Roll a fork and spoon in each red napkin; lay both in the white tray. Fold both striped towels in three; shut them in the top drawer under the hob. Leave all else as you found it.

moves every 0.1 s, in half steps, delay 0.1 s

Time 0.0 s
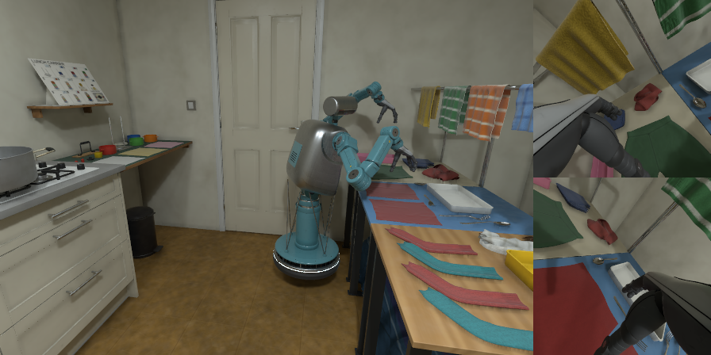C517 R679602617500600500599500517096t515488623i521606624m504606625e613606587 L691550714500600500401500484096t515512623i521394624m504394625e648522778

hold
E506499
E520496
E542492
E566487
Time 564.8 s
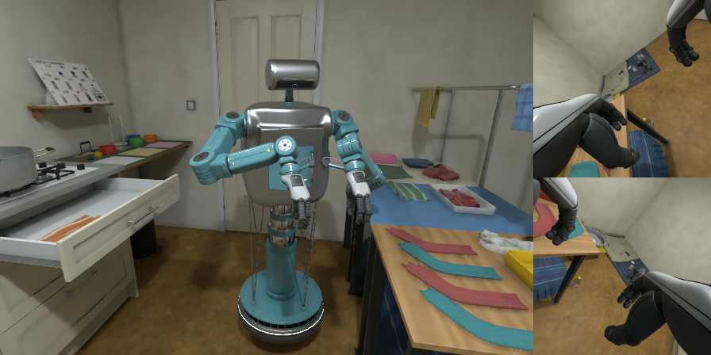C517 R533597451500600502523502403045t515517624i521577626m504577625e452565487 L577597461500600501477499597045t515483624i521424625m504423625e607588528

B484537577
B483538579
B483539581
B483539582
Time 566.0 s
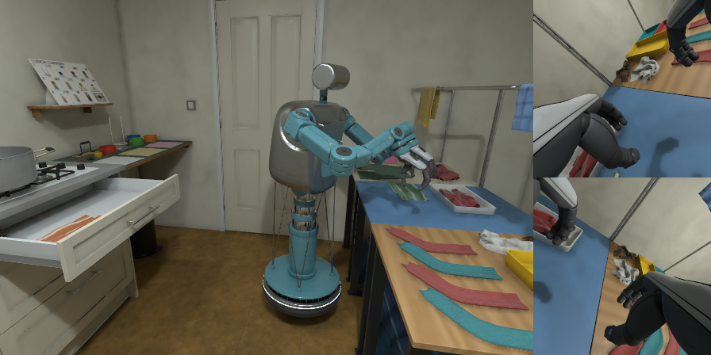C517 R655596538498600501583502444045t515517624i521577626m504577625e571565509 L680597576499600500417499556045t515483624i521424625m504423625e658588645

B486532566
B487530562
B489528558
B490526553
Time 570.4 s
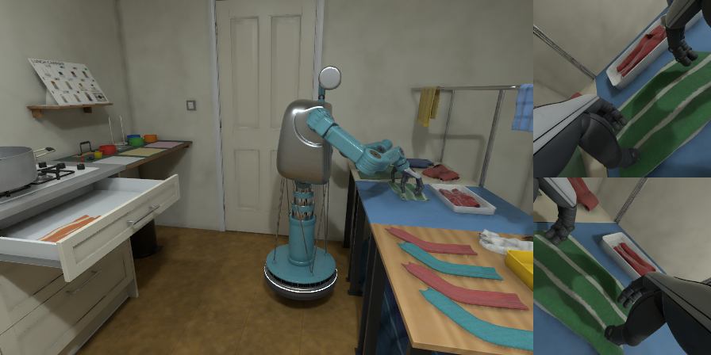C517 R689631610498600500599502487045t515517624i521577626m504577625e614578560 L695630655498600501401498513045t515483624i521424625m504423625e635596720

R502520498 L500522500
R500516500 L500514500
L500508500
hold
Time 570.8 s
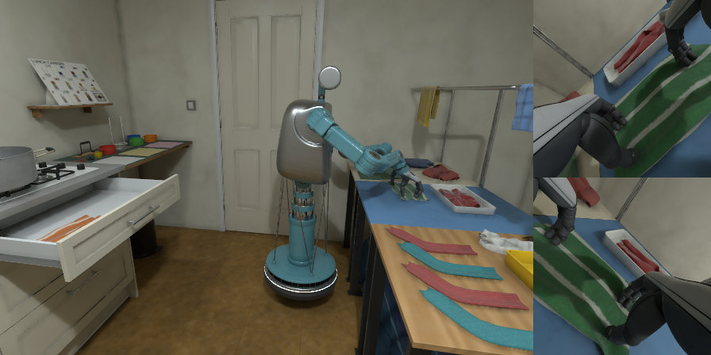C517 R689634609498600501599502487044t515517624i521576626m504577625e614579560 L695634654499600500401499513044t515483624i521424625m504423625e634597720

Li500499500
hold
Ri501501499 Li500498500
Rt500505500i501494499m500496500 Lt500495500i500504500m500505500
Ri500495500
Rm500496500
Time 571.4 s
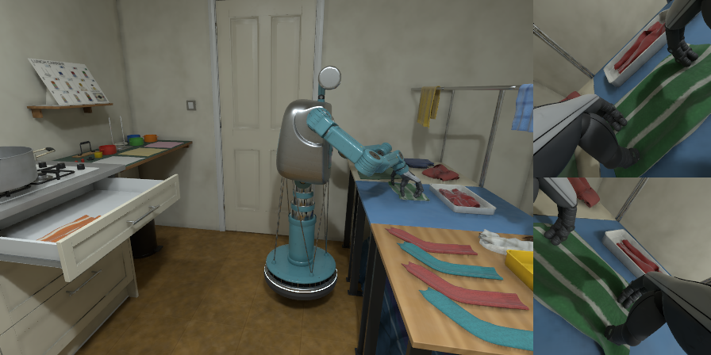C517 R689635610499600500599501487042t515518624i521574625m504575625e614579560 L695634654499600500401499513042t515482624i521425625m504425625e634597720

Rt500504500i500496500m500496500 Lt500496500i500504500m500504500
Rt500504500i500495500m500496500 Lt500496500i500504500m500504500
R500506498t500504500m500496500 Lm500504500
Rt500505500i500496500m500496501 Lt500496500i500504500m500504500
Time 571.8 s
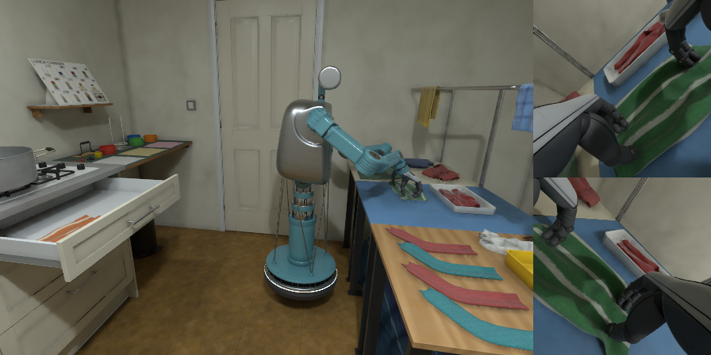C517 R689635610499600501599501487033t515522624i521570625m504570625e614579560 L695634654499600500401499513033t515478624i521430625m504430625e634597720

Rt500505500i500495500m500496501 Lt500496500i500504500m500504500
Rt500505500i500495500m500496500 Lt500496500m500504500
Rt500505500i500495500m500495500 Lt500495500i500504500m500504500
Rt500505500i500495500m500495500 Lt500495500i500504500m500504500
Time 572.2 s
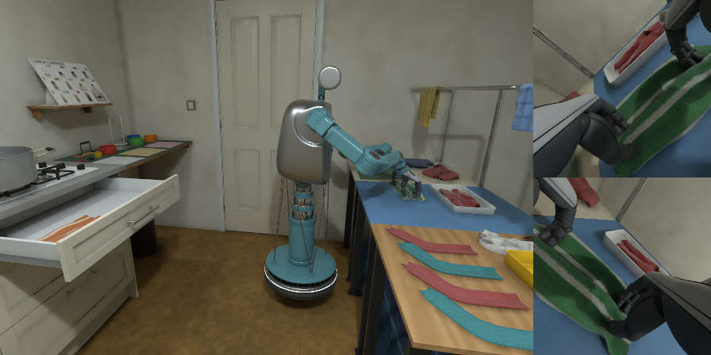C517 R689634610499600501599502487024t515526625i521565625m504566625e614579560 L695634654499600500401499513026t515475624i521433625m504434625e634597720

Rt500505500i500495500m500496500 Lt500495500m500504500
Rt500505500i500495500m500495500 Lt500495500i500504500m500504500
Rt500506500i500494500m500495500 Lt500495500i500504500m500504500
Rt500506500i500494500 Lt500495500i500504500m500505500
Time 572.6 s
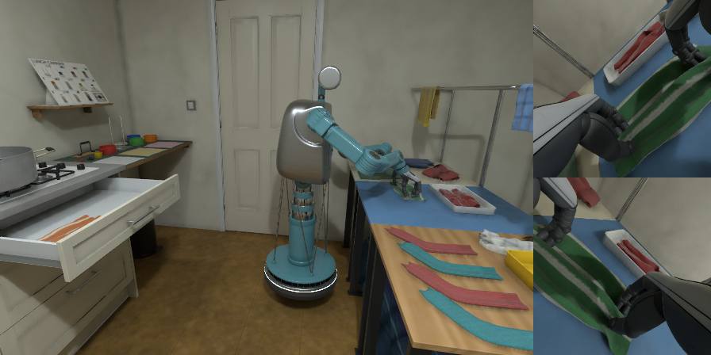C517 R689634610498600501599502487015t515530625i521560626m504560625e614579560 L695634654499600500401499513018t515471625i521437625m504438625e634597720

Rt500507499i500494499m500495500 Lt500494500i500504500m500505500
Rt500506499i500493499m500495500 Lt500494499i500504500m500505500
Rt500503499i500493499m500495500 Lt500493499i500505500m500505500
Rm500494500 Lt500493499i500505500m500505500
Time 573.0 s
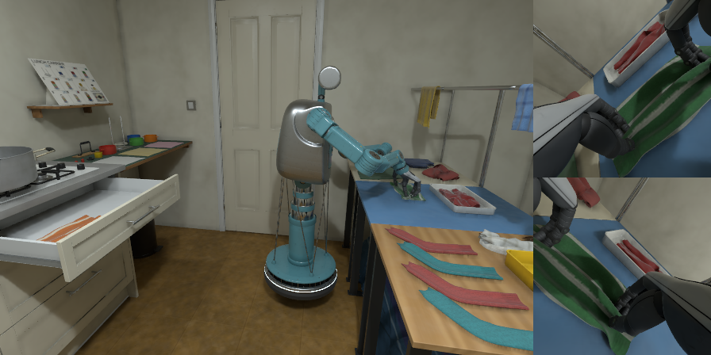C517 R689634610498600501599502487009t515532625i521555626m504556626e614579560 L695634654499600500401499513009t515467625i521441625m504443625e634597720

Ri500499499m500494499 Li500506500m500505500
Rm500496499 Lt500499500i500507500m500506500
Rt500513497i499492498m500497498 Li500508499m500502499
Rt501521494i498487496m500495497 Lt501489497i500508497m501504498
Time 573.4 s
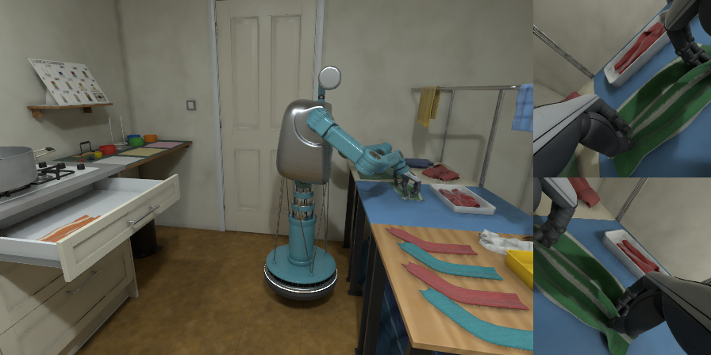C517 R689634610499600501599502487009t516530625i522555626m504553626e614579560 L695634654499600500401499513005t515466625i521445627m504447627e634597720

Rt502527491i498483493m501493496 Lt502480494i499512495m501507497
Ri499485493m501493496 Lt503473490i499516492m501509496
hold
Li498514494
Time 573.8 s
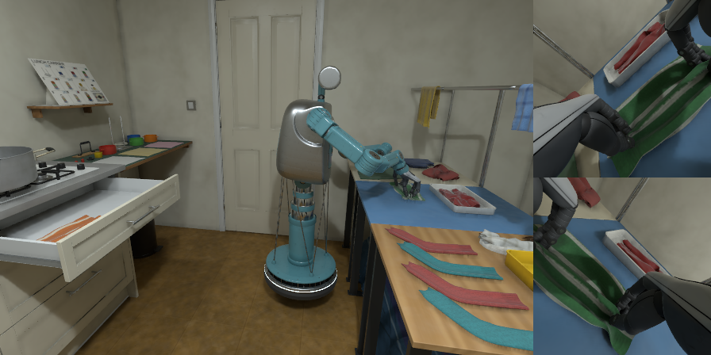C517 R689634610498600501599502487001t516535625i524550625m505552625e614579560 L695634654499600500401499513001t516464625i523449625m504448626e634597720

Rt501523491i494488495 Li496512494
Ri493489495m500492496
Li498513494
hold
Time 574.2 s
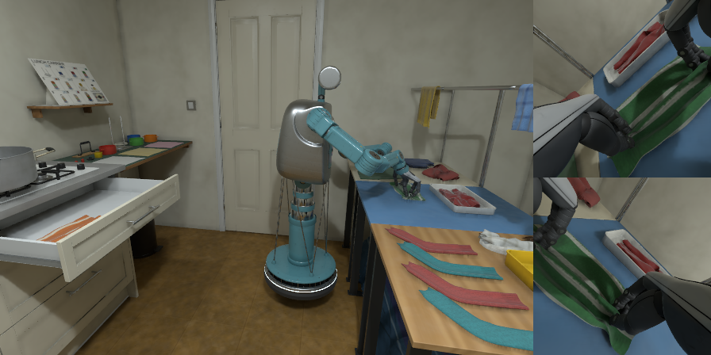C517 R689634610498600501599502487001t516535625i524549625m504552625e614579560 L695634654499600500401499514001t516464625i522448625m504448626e634597720

Rt502523491i496487494
hold
Ri497486494
hold
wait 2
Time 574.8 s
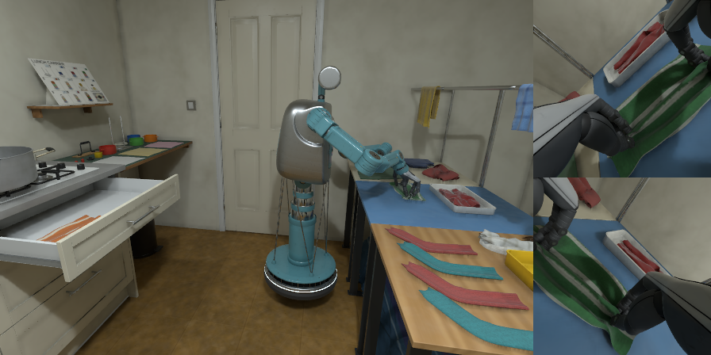C517 R689634610498600501599502487001t514535625i518550625m504552625e614579560 L695634654499600500401499514001t516464625i523448625m504448626e634597720

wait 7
R501502494 L500504502
R501498494 L502500502
R503490493 L504492501
R505482495 L504484501
R505478495 L504478501500500500500
R504478497 L506478501
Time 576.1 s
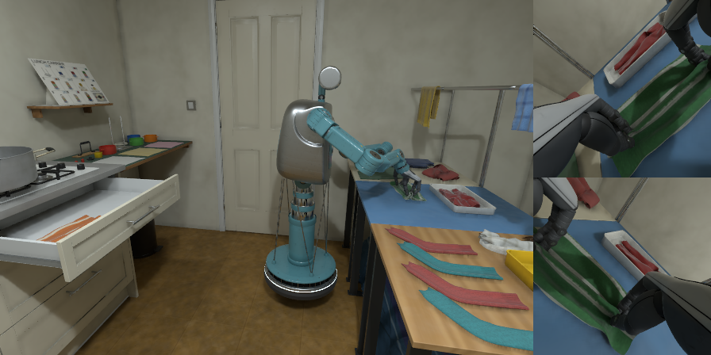C517 R690632610498600501599502487001t514535625i518551625m504552625e614579560 L695632654498600500401498514001t516464625i523448625m505448626e634596719

R503480495 L506478501
R503480495 L504480501
R503482495 L504482501
R504488497 L502488502
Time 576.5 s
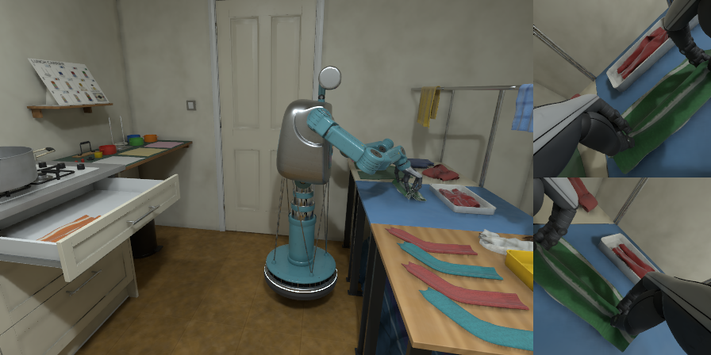C517 R690628610498600501599502487001t514535625i517551625m504552625e615577560 L696628654498600500401498514001t516464625i523448625m505448626e636595719

R501494496 L502494502
hold
hold
hold
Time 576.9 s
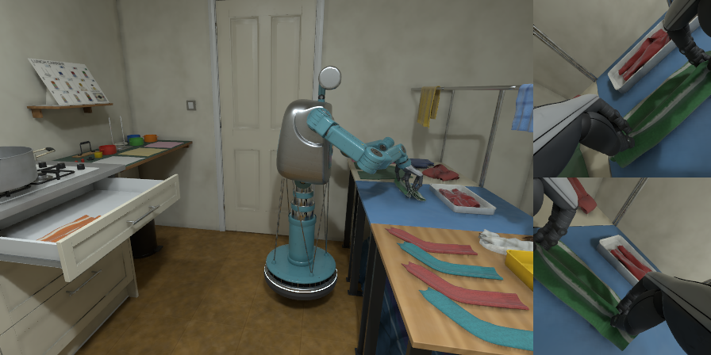C517 R691627609498600501599502487001t514535625i517551625m504552625e616576560 L696626654498600500401498514001t516464625i523448625m505448626e636594719

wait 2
R502492498 L500492502
R502486498 L502486502
R504476497 L504476501
R503470495 L504470501
R505466495 L504468501
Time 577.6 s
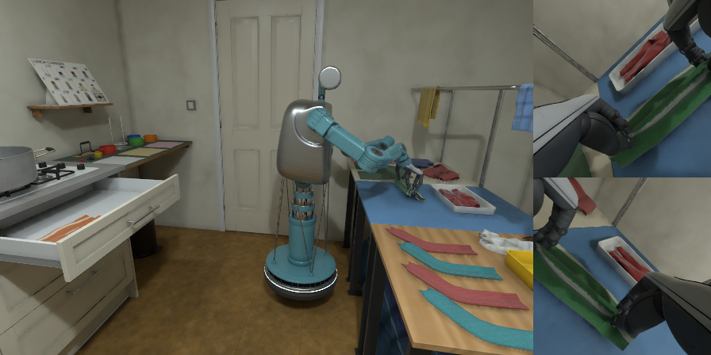C517 R691624610498600501599502487001t514535625i517551625m504552625e616575559 L697624654498600500401498514001t516464625i523448625m505448626e637594718

R504468497 L504468501e516486501
R504466497e509480494 L504468501
R504466497 L507468503
R504472497 L504474501
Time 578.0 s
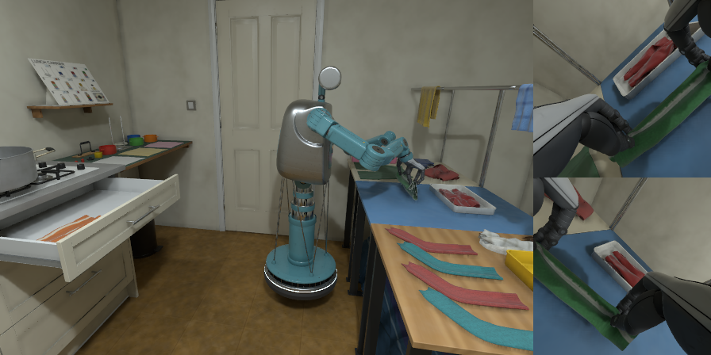C517 R692617609498600501599502487001t514535625i517551625m504552625e618572559 L698617654498600500401498514001t516464625i523448625m505448626e640591718

R504480497 L502480502
L502490502
hold
L500500502
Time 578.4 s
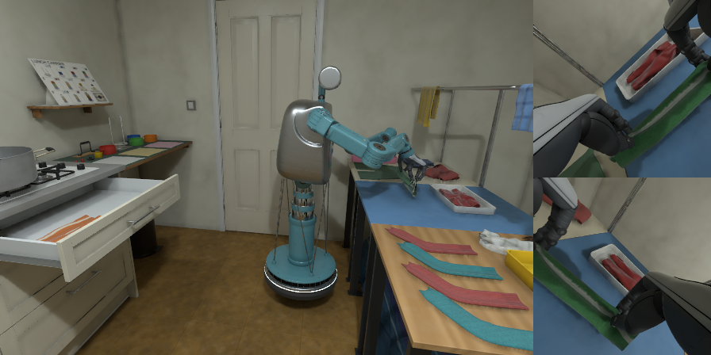C517 R693613609498600501599502487001t514535625i517551625m504552625e619570559 L698613653498600500401498514001t516464625i523448625m505448626e642589717

hold
hold
hold
hold
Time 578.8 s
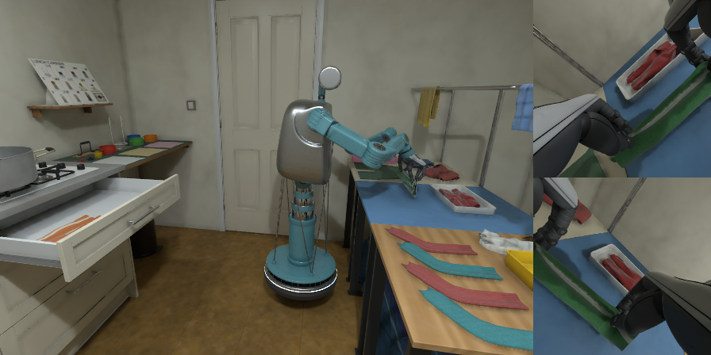C517 R693613609498600501599502487001t514535625i517551625m504552625e619570559 L698612653498600500401498514001t516464625i523448625m505448626e642589717

hold
hold
hold
hold
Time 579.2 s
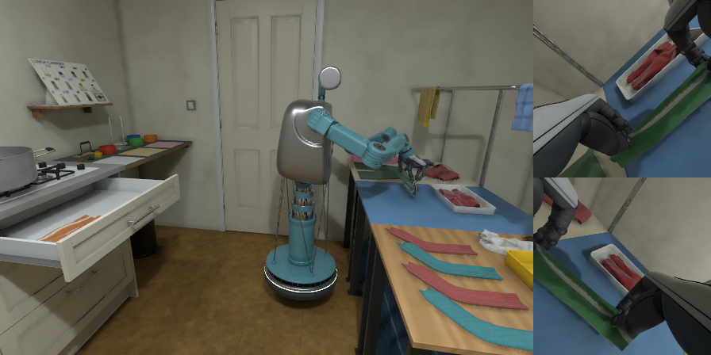C517 R693613609498600501599502487001t514535625i517551625m504552625e619570559 L698612653498600500401498514001t516464625i523448625m505448626e642589717

hold
hold
R498488500498502498500 L501490506
R498476502 L501478508500502498500e513486514
R497460509499502496500 L500462512499502496500e521476525
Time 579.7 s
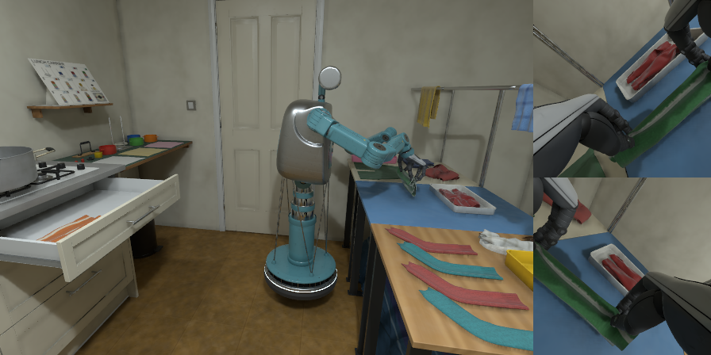C517 R692612609498600500599502486001t514535625i517551625m504552625e619570559 L698612654498600500401498514001t516464625i523448625m505448626e642589717

R496450511499502494500 L501452516499502494500e520474523
R496446513499502494500 L501446516499502494500
R496444513499502494500 L501446516501502494500
R496444513499504494500 L501446516501502496500
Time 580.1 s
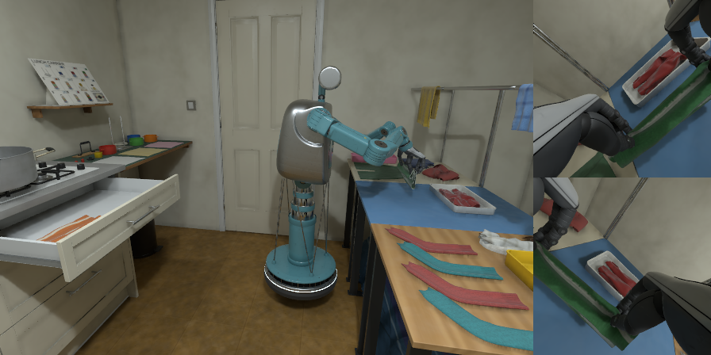C517 R692603612502600500599498485001t514535625i517551625m504552625e621567559 L698602656502600499401502515001t516464625i523448625m505448626e645584721

R496444513 L501444516499502496500
R496444513499502494500 L501444516499502494500
R496446513499502494500 L501446516499502494500
R497456509497502496500e513476506 L500456514499502496500
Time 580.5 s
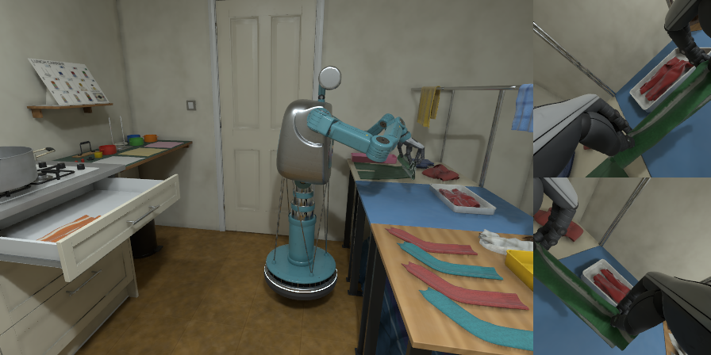C517 R691591615506600500598494483001t514535625i517551625m504552625e624563561 L699591659506600499402506517001t516464625i523448625m505448626e648581723

R497468507498502498500e511478504 L500468510
R499482504 L501484508502500498500
L501494504
hold
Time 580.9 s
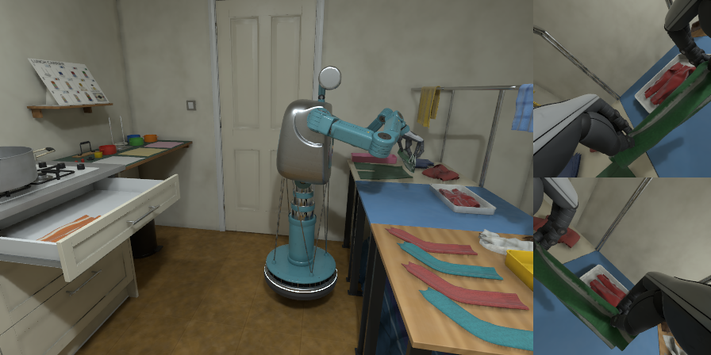C517 R691584617508600499598492482001t514535625i517551625m504552625e626559562 L699584661508600498402508518001t516464625i523448625m505448626e650578724

hold
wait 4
B500499496
B501497489
B502495481
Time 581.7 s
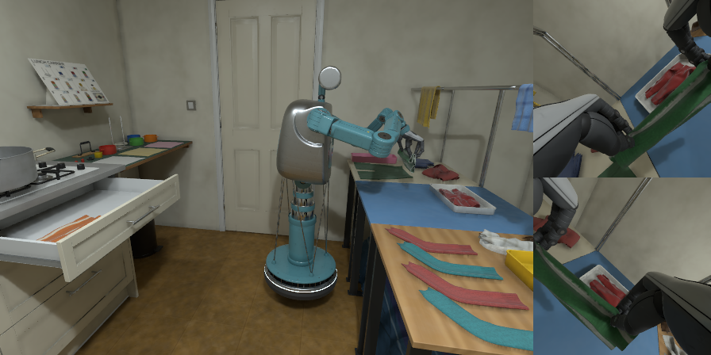C517 R691584616508600498598492482001t514535625i517551625m504552625e626559562 L698584660509600499402509518001t516464625i523448625m505448626e650578723

B502493475
B502491469
B503489463
B504487457
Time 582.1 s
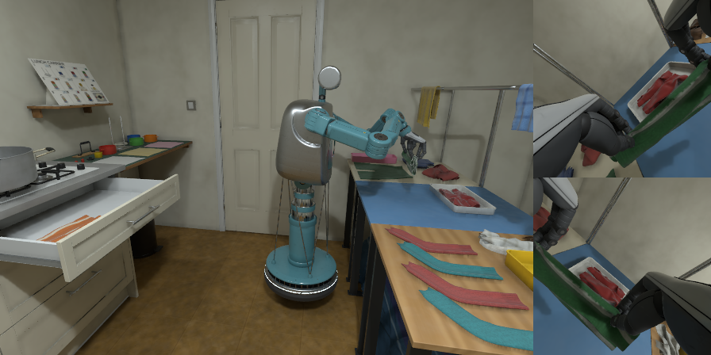C517 R687584604508600498596492475001t514535625i517551625m504552625e618559554 L698584647508600498404509525001t516464625i523448625m505448626e654578713

B504486451
B504485446
B504483441
B505482436
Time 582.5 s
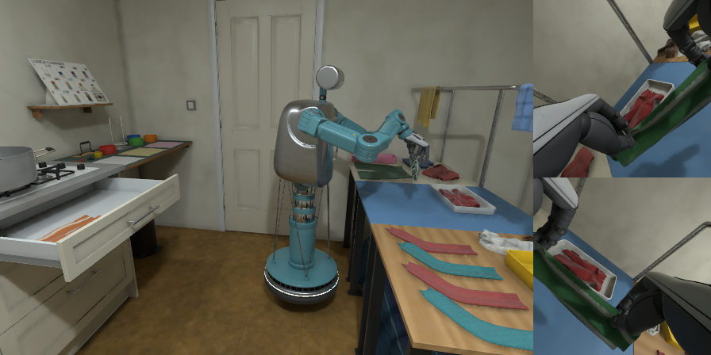C517 R677584578508600497591492460001t514535625i517551625m504552625e602559539 L695584619508600497408509539001t516464625i523448625m505448626e661578691

B505481432
B505480429
B506478426
B506478423
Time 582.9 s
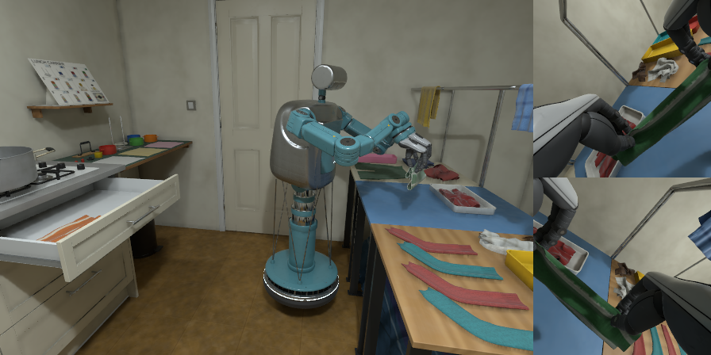C517 R658584546507600495581492442001t513535625i517551625m504552625e575559524 L683584583507600495419509558001t517464625i523448625m505448626e665578660

B505477421
B505477420
B506477419
B506476418
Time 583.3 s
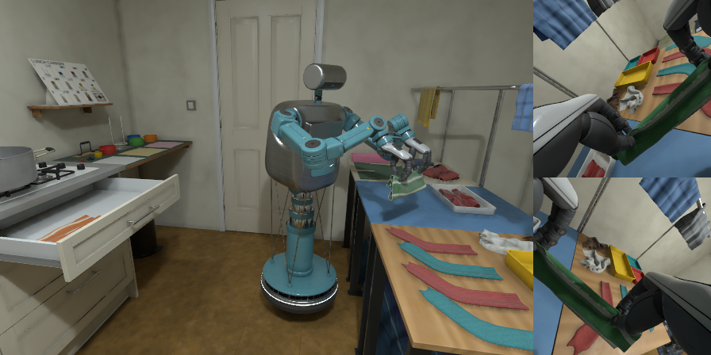C517 R626584515505600494565492424001t513535625i517551625m504552625e541559513 L660584544506600494435509576001t517464625i523448625m505448626e661578623

B506476417
B506476418
B506477420
B505478421
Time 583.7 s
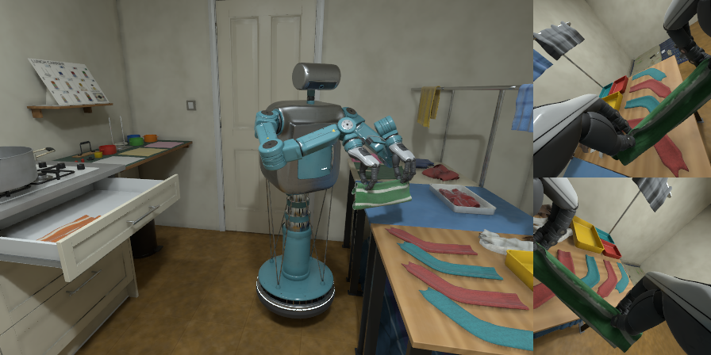C517 R586584491504600493543492410001t513535625i517551625m504552625e503559511 L626584511504600493456509590001t518464625i523448625m505449626e648578587

B505478423
B505479426
B505480429
B505481433
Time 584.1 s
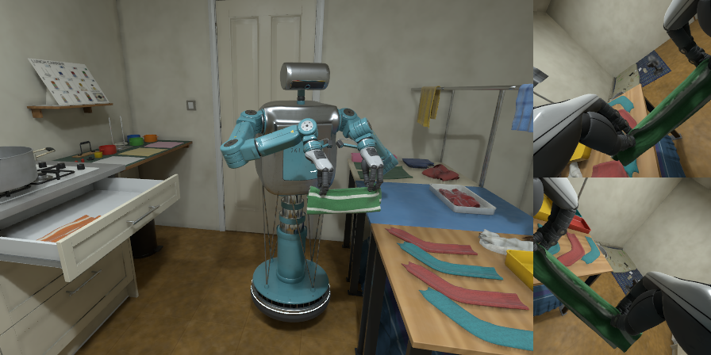C517 R544584479502600492521492403001t513535625i517551625m504552625e469559518 L588584488502600492479509597000t518464625i523448625m505449626e627578557

B505482437
B505483442
B504484447
B504486452
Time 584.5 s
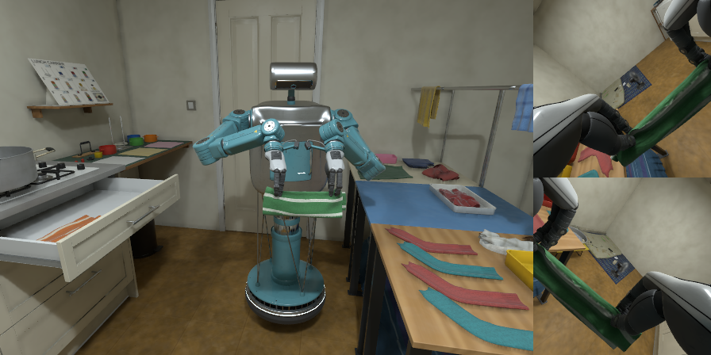C517 R509584476500600492501492400001t513535624i517551625m504552625e442559530 L553584477501600491499509600000t518464625i523448625m505449625e605578537

B504488457
B503490463
B502491469
B502493476
